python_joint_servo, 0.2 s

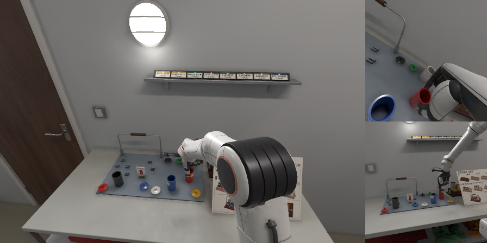R joints -20 25 105 -51 27 57, 687 180 92, -1 -1 -100, 99 -12 -1, 26, tips 22 34 176, 22 100 178, 9 62 92, -14 58 82, -31 59 74. Torso joints 572. Base. Camera 33 165 785, 87 7 -49, 8 -100 0
arm.servo_j([-0.342, 0.430, 1.833, -0.885, 0.466, 0.988])
arm.gripper.move(0.026)
arm.move_thumb(0.022, 0.034, 0.176)
arm.move_index(0.022, 0.100, 0.178)
arm.move_middle(0.009, 0.062, 0.092)
arm.move_ring(-0.014, 0.058, 0.082)
arm.move_little(-0.031, 0.059, 0.074)
torso.move(0.572)
base.move(0.000, 0.000, 0.000)

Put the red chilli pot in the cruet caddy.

arm.servo_j([-0.342, 0.410, 1.826, -0.850, 0.489, 0.937])
arm.gripper.move(0.011)
arm.move_thumb(0.023, 0.049, 0.173)
arm.move_index(0.023, 0.086, 0.175)
arm.move_middle(0.009, 0.063, 0.090)
arm.move_ring(-0.015, 0.059, 0.081)
arm.move_little(-0.030, 0.059, 0.073)
